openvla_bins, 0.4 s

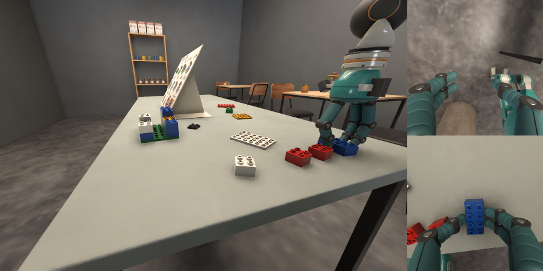R 299 14 341, 0 94 34, 98 -6 17, 30, tips 0 -24 145, 12 23 146, -12 23 147. L -457 -30 -48, 0 94 35, 91 -15 39, 60, tips 0 39 145, 12 -38 147, -12 -38 147. Base. Camera 151, 0 -94 -35

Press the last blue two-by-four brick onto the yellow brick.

129 121 125 128 128 128 25 128 136 123 128 122 125 128 120 125 128 128 128 128 128 128 122 128 128 128 128 128 128 128 128 128 128 128 128
